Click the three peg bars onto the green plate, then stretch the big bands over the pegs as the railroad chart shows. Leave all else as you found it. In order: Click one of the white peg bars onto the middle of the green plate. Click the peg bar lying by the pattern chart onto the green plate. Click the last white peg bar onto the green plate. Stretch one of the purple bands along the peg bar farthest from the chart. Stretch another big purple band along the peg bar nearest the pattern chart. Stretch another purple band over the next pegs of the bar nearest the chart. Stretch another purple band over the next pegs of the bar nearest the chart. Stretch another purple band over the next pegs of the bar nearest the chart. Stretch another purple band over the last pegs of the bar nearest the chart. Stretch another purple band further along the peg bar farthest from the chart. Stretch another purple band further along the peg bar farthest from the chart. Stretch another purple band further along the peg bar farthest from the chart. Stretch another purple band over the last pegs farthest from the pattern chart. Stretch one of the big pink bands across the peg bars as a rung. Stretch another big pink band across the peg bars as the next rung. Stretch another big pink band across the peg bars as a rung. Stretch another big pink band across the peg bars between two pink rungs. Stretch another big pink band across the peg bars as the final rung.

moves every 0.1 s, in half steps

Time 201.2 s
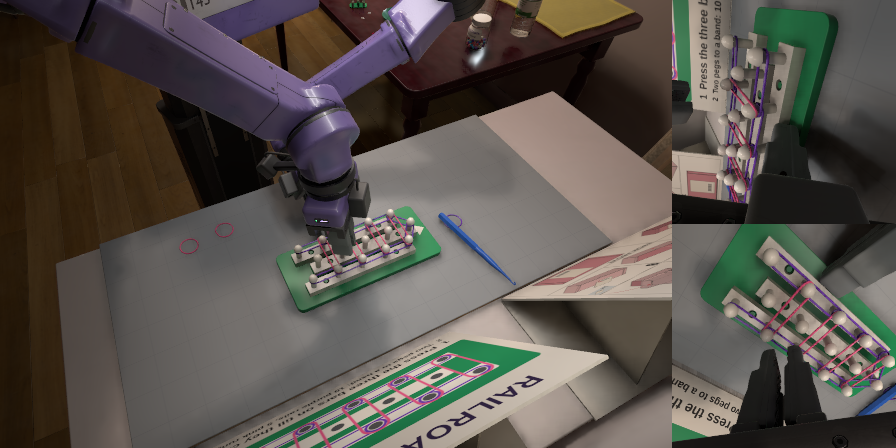C553 R499630341514599496525500597009e429521335 L497646357536555425476583550000e544570418

R368518505501516502500e430460500
R369520509501518502500e435464504
R371522520502518501500e442466508
R382526540500516500500e469466517
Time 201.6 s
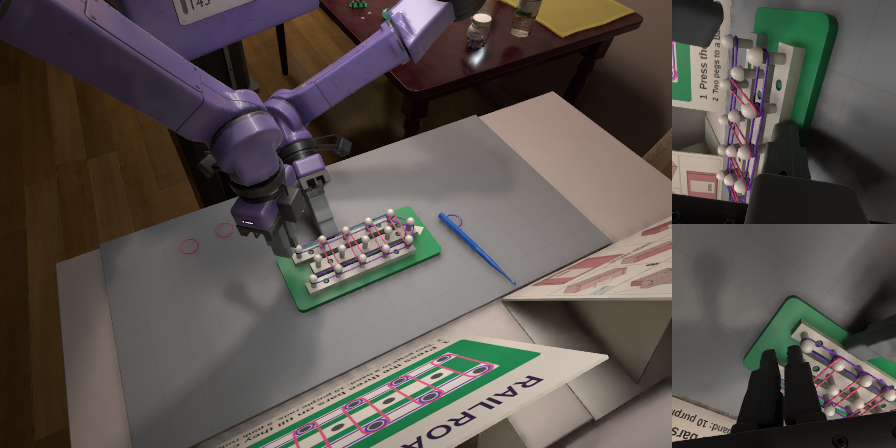C553 R477633342514599495535500594009e418514335 L497646357536555425476583550000e544570418

R398530566500516500500e495474517
R414532585501516504500e514490510
R426532592504516507500
R436536587506514510500
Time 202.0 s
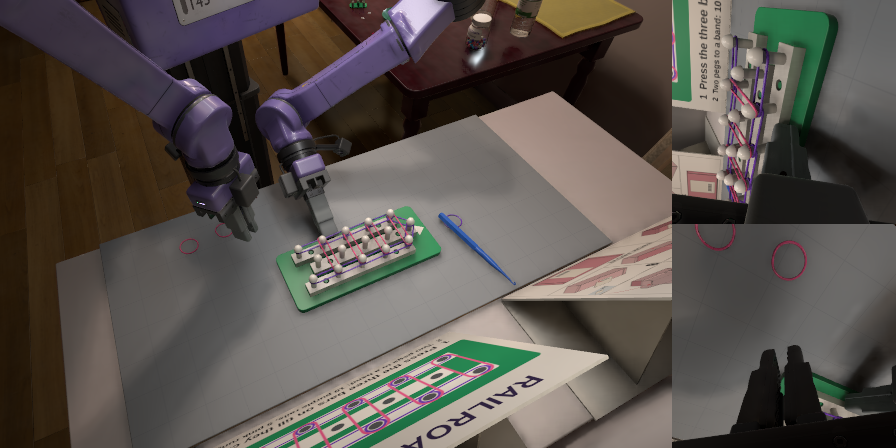C553 R461638355512599494543500590009e417511337 L497646357536555425476583550000e544570418

R448540573509514513500
R459546553504510509500
R475550533497506497500
R487546517493504488500
